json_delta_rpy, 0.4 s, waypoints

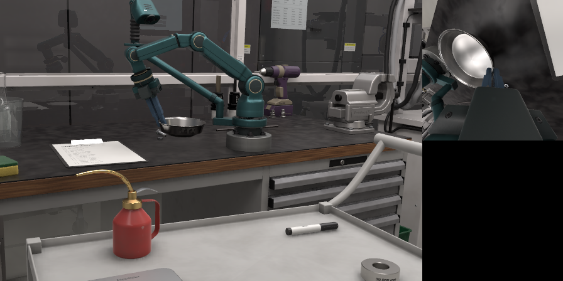R 97 -270 996, -26 32 -91, 0 -94 -33, 5. Camera 1600 242 1244, -96 -22 -19, -23 97 3

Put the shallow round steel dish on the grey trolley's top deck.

{"arm": {"position": {"x": 119.6, "y": 103.9, "z": -0.3}, "rotation": {"roll": 0.7, "pitch": -0.4, "yaw": -25.7}, "grip": 0.00}}
